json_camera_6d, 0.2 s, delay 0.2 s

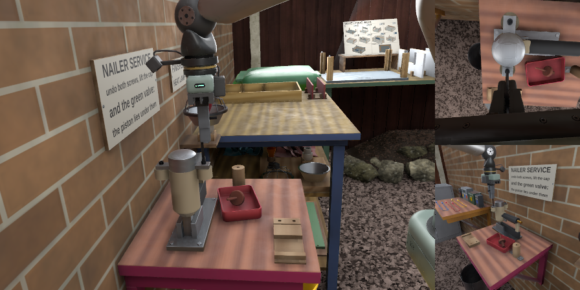R -25 -20 700, 6 95 31, 0 -31 95, 4. Camera 441, -6 -95 -32
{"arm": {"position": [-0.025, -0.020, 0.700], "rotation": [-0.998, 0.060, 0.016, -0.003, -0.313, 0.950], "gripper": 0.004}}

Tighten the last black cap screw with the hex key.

{"arm": {"position": [-0.025, -0.018, 0.699], "rotation": [-0.956, -0.035, 0.292, 0.288, -0.315, 0.904], "gripper": 0.000}}
